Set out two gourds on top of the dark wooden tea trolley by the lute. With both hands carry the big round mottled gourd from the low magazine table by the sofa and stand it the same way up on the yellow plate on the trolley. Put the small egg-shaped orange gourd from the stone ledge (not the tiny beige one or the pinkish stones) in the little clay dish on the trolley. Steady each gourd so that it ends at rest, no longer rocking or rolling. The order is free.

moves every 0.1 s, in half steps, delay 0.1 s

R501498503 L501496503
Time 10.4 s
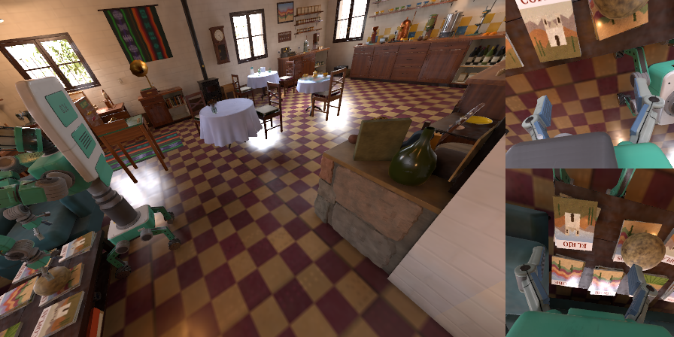C537 R104709416500600500550500413116e075603477 L179718355500600500450500587116e158582347

B496503500
B486510500
L502498501 B475518500
R506494500 B472521500
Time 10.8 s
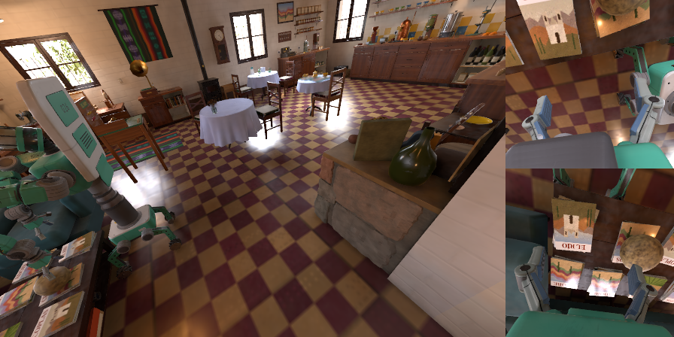C537 R108710416501600500550500413116e078603476 L182718355501600500450500587116e161582347

B479516500
B491509501
B499512503
B501524507
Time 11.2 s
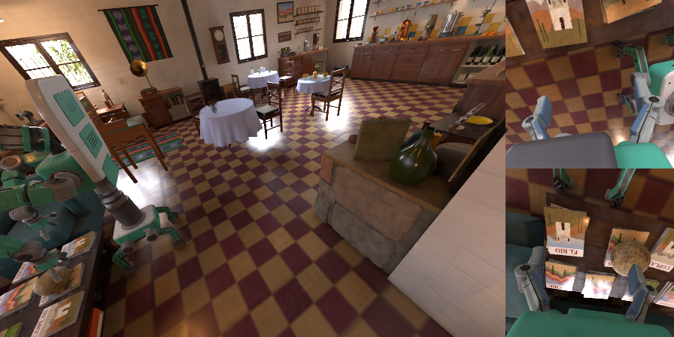C537 R118709413500600501550501414116e089603474 L193719352500600501450499586116e172582345

B500540510
B499553513
B499562515
B499563516
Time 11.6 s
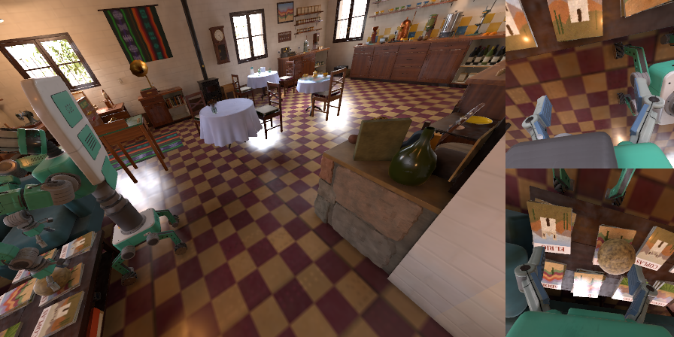C537 R128709397500600500553499415116e096603459 L204718339501600500447501585116e182583332

B499558515
B498549513
B499537511
B499522507
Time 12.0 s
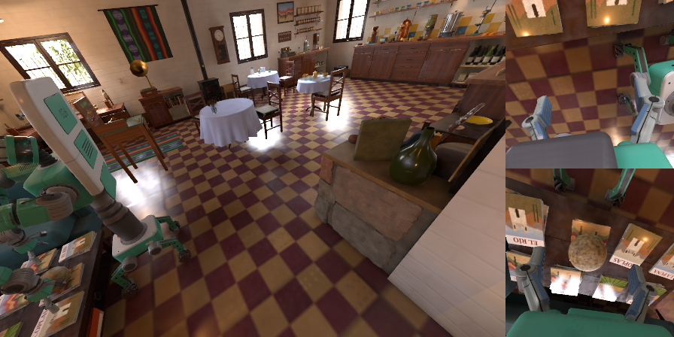C537 R145709373500600501556501417116e109603434 L223719318500600501444499583116e201582310

B500508503
hold
hold
hold
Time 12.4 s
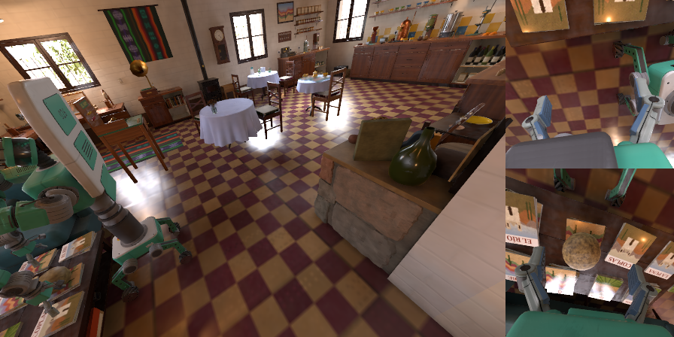C537 R146709371500600500557500418116e112603429 L226718316500600500443500582116e205582307

hold
hold
hold
hold
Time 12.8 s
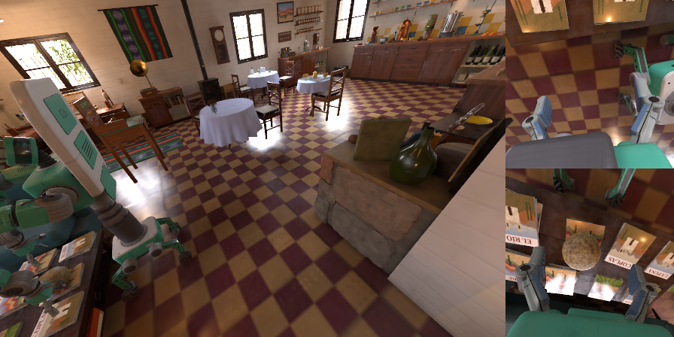C537 R147709370500600500557500418116e113603428 L226718315500600500443500582116e206582306

hold
hold
B500500500
L496500505499502502500
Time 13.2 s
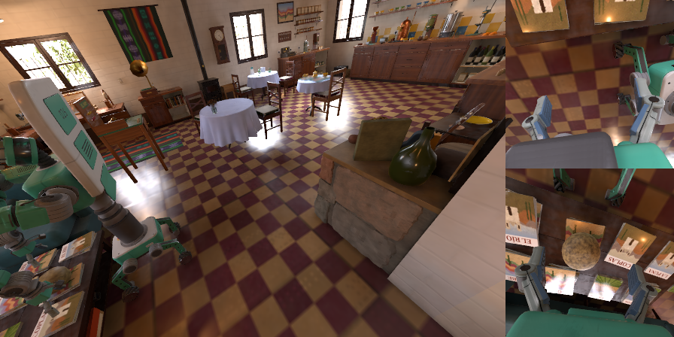C537 R147709370500600500557500418116e113603428 L226718316500600500443500582116e206582306

L487506508501504504500e507510490
L474512515500506508500e511516485
L464516520501508511500e515522479
L456520526500510513500e515530478
